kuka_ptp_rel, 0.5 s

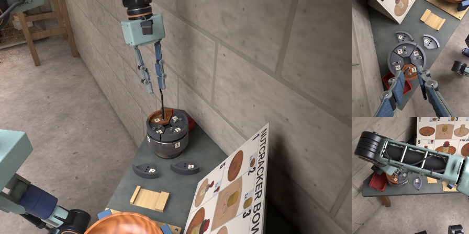R joints 2 34 61 81 -44 86 111, 491 267 235, 18 -18 -97, -76 -65 -2, 28. Torso joints 243. Base. Camera 670 -415 674, -14 77 -62, 99 16 -1

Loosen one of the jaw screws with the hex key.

PTP_REL {A1 -2.02, A2 5.14, A3 -2.04, A4 -9.48, A5 5.65, A6 3.83, A7 11.11}
